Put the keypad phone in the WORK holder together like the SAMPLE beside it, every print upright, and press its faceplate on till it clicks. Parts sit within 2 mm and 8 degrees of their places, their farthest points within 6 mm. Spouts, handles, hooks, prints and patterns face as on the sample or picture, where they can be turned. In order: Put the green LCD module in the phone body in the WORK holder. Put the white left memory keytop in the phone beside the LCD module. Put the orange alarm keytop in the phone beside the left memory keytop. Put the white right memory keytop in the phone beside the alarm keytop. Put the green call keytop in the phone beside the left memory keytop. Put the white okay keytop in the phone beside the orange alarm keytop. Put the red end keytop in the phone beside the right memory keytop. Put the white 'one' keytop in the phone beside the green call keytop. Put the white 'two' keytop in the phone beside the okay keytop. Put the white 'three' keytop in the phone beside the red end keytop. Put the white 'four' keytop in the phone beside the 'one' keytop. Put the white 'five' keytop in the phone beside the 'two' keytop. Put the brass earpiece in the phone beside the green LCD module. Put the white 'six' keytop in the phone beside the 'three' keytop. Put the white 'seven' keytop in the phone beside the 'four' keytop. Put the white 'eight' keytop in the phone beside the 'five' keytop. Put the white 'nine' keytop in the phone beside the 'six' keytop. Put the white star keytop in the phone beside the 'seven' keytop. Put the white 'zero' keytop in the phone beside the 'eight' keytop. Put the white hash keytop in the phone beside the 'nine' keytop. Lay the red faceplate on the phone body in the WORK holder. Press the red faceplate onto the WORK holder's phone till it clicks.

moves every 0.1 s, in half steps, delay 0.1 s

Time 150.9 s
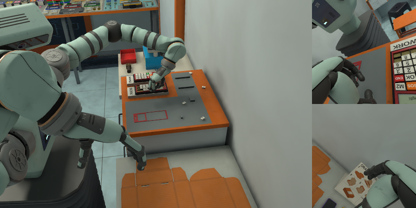C537 R478590330500600500600500502081t513490603i518589604m503590605e406591296 L497674504493600505566501575011t514477591i514444591m505463562e448617539

L577498440499422496500
L577496440499422496500i500501500
L579496438499424496500
L579498438499424496500
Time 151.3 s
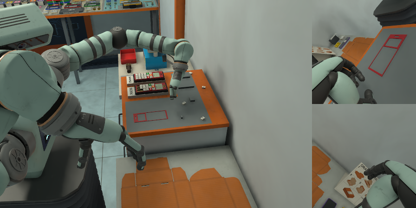C537 R478590330500600500600500502081t513490603i518589604m503590605e406591296 L514674491492600501513500599011t514477591i514444591m505463562e454622534

L579500440501422496500
L579506440501422496500
L575514441500426494500
L565524448500436494500
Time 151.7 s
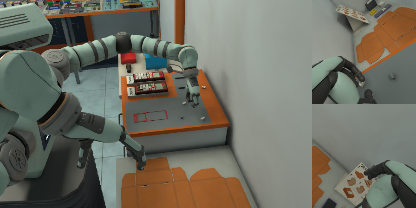C537 R478590330500600500600500502081t513490603i518589604m503590605e406591296 L532675478493600498457499590011t514477591i514444591m505463562e459626528

L551528460501448496500
L531522475501468496500
L513512488499484496500
L503504497
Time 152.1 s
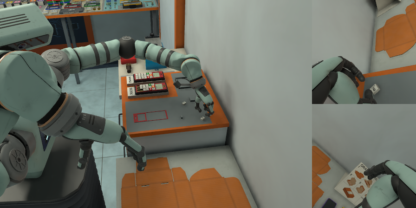C537 R478591330500600500600500502081t513490603i518589604m503590605e406591296 L542681470496600496430500572011t514477591i514444591m505463562e464628522

hold
hold
L498496501
L498498501
L498504501
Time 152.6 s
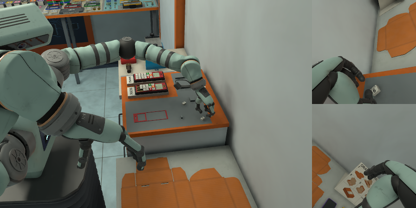C537 R478590330500600500600500502081t513490603i518589604m503590605e406591296 L543681469496600496429500571011t514477591i514444591m505463562e464629522

L496510501
L496514501
L496514501
L496510501
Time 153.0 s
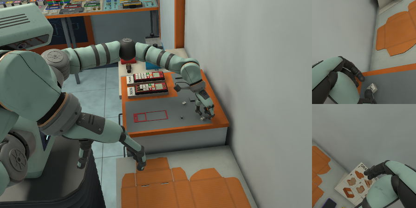C537 R478590330500600500600500502081t513490603i518589604m503590605e406591296 L543684469496600496429500571011t514477591i514444591m505463562e464630521

L496506499
L498504499
hold
hold
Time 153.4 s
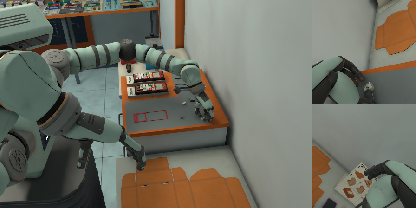C537 R478590330500600500600500502081t513490603i518589604m503590605e406591296 L543686469496600496429500571011t514477591i514444591m505463562e464631521

hold
Lt500495500i500505500
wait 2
Li500505500
Li500505500
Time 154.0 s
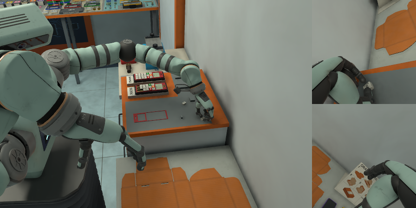C537 R478590330500600500600500502081t513490603i518589604m503590605e406591296 L543686469496600496429500571005t514473591i515449592m505463562e464631521

Lt500499500i501505500
Lt500498500i501505500
Lt500499499i500502499
L495496503500502500500m500500498
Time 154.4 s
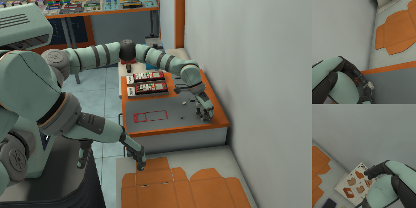C537 R478590330500600500600500502081t513490603i518589604m503590605e406591296 L543686469497600496429500571002t514473591i516453592m505463562e464631521

L491494506500506500500i500501498m500500497
L479482514500516500500t501496498i501503498
L462468527500534500500m500500497
L444458540501552502500
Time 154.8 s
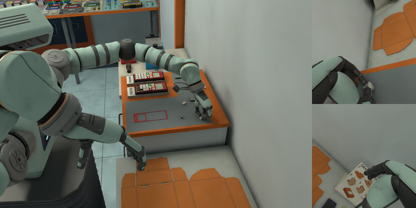C537 R478591330500600500600500502081t513490603i518589604m503590605e406591296 L540684471496600496434500575002t514473591i516453592m505463560e463631523

L430452549501566502500
L422456556499574502500
L418468557499576502500
L418482557499578504500
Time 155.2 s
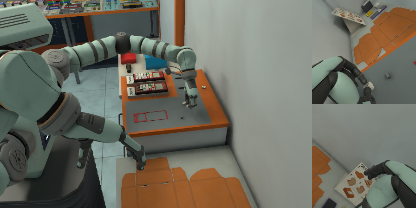C537 R478590330500600500600500502081t513490603i518589604m503590605e406591296 L526676481495600499474500597002t515473591i516453592m505463558e458626530

L420490556501578504500
L419494554501578504500
L418496557501578504500
L416498557501578504500
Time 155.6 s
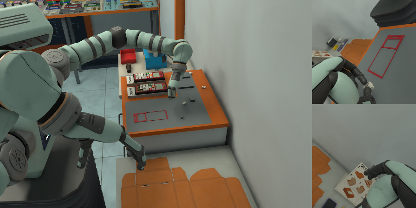C537 R478590330500600500600500502081t513490603i518589604m503590605e406591296 L509674493494600502532499595002t515473591i516453592m505463558e453621535

L415496555501578504500
L417498555503576503500
L420500556503576503500
L425506551503570503500
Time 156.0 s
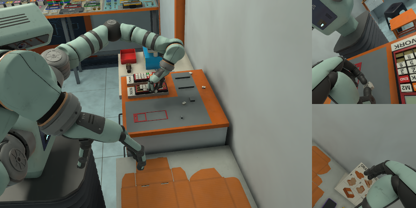C537 R478590330500600500600500502081t513490603i518589604m503590605e406591296 L491674505496600506579499561002t515473591i516453592m505463558e447615539

L435514544503560503500
L452516531503544503500
L474510517501524502500
L487504507500510500500
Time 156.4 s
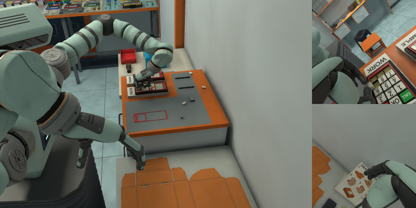C537 R478590330500600500600500502081t513490603i518589604m503590605e406591296 L478677515498600509598500521002t515473591i516453592m505463558e441611543

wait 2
L498498501
hold
L498498501500502500500
L501498502500504500500
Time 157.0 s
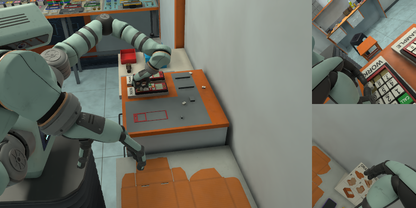C537 R478590330500600500600500502081t513490603i518589604m503590605e406591296 L476678516498600509599500517002t515473591i516453592m505463558e440611544

L501500502500504500500
L498504501
L498506501
L498504501
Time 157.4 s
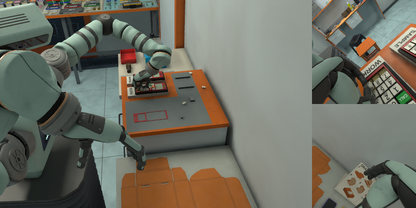C537 R478590330500600500600500502081t513490603i518589604m503590605e406591296 L477679516498600509599500515002t515473591i516453592m505463558e441611543

L498502501
L498500501
L498500501
hold
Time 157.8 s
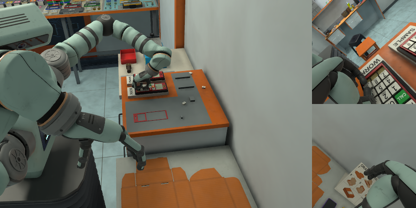C537 R478590330500600500600500502081t513490603i518589604m503590605e406591296 L477680516498600509599500515002t515473591i516453592m505463558e441611543

hold
hold
L498496501t500498500i500502500
L498494501t501500500i500501500
Lt500501500i500499500
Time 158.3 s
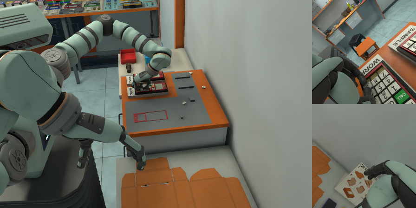C537 R478590330500600500600500502081t513490603i518589604m503590605e406591296 L477680516498600509599500515002t515473591i516453592m505463558e441611543

L498494501t500502500i500498500
L501488502500504500500t500503500i500497500
L506482507500512500500t499505500i499492500m500500502
L521476515500528500500t500503500m500500503
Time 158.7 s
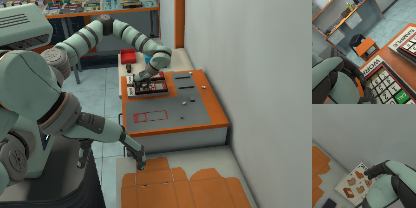C537 R478590330500600500600500502081t513490603i518589604m503590605e406591296 L477679516499600509599500514004t515474591i516451592m505463558e441611543

L534472526500544500500m500500504
L547478537500560500500
L557488545500572500500
L562494548500578500500m500500501
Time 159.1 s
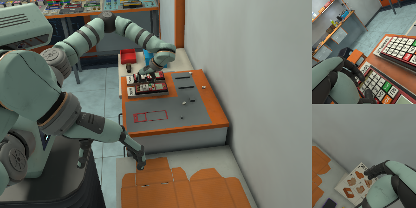C537 R478590330500600500600500502081t513490603i518589604m503590605e406591296 L485674522501600508598500482011t515477591i515444592m505463561e445606539

L563496550500578500500
L561498550500578500500
L562498548499580498500
L563498550499580498500
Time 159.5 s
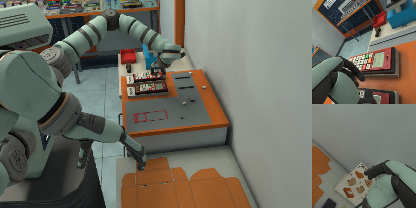C537 R478590330500600500600500502081t513490603i518589604m503590605e406591296 L499674532504600505572501430011t515477591i515444592m505463562e449602535

L563498550500580500500
L563498550500580500500
L563498550499580498500
L561498550499578498500
